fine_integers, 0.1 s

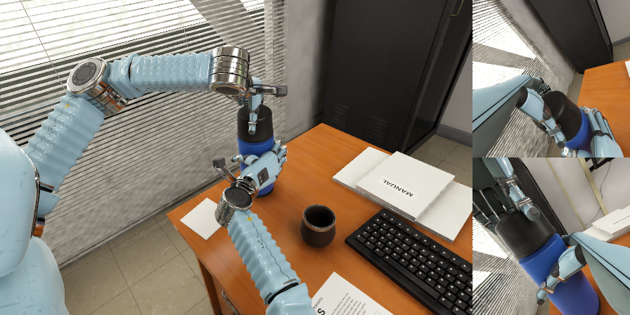R 692 149 141, 15 94 -30, 99 -15 3, 100, tips 17 32 127, 25 149 126, 7 150 127, -11 149 122, -27 143 106. L 696 139 258, 0 0 -100, -74 -68 0, 99, tips 16 -32 126, 25 -147 127, 6 -147 127, -12 -141 122, -27 -141 107. Camera 294 -348 618, 45 66 -61, 78 -61 -9
69204,14927,14051,-15460,-13640,-11711,10049,1690,3249,12740,2520,14886,12610,690,15010,12659,-1124,14950,12197,-2700,14313,10558,69602,13927,25775,-28740,12656,-69,9891,1595,-3167,12634,2489,-14696,12678,557,-14721,12696,-1206,-14088,12214,-2741,-14066,10662

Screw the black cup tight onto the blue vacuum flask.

69163,14933,13679,-15440,-13622,-11708,8563,1498,5464,12847,2350,12066,13008,656,13285,12809,-1034,14425,12315,-2540,13716,10844,69767,14329,25476,-25914,17762,-74,8443,1638,-5521,12772,2390,-12653,12972,663,-13307,12795,-1159,-13491,12304,-2744,-14065,10659
